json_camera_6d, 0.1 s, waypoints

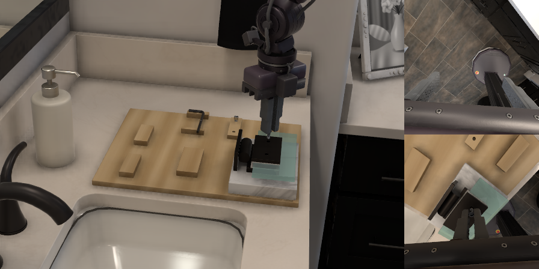R 127 -18 1261, -4 87 48, 83 -24 50, 8. L 397 121 522, -3 87 49, -51 -43 74, 110. Base. Camera 697, 3 -87 -49
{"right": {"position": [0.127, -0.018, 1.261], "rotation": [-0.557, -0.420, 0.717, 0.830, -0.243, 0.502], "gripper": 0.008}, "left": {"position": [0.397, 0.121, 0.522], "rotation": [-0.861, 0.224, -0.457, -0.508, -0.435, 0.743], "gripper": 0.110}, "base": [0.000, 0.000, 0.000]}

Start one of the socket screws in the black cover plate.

{"right": {"position": [0.127, -0.013, 1.264], "rotation": [-0.595, -0.407, 0.693, 0.803, -0.264, 0.534], "gripper": 0.000}, "left": {"position": [0.397, 0.120, 0.523], "rotation": [-0.861, 0.223, -0.458, -0.508, -0.435, 0.743], "gripper": 0.110}, "base": [0.000, 0.000, -0.001]}
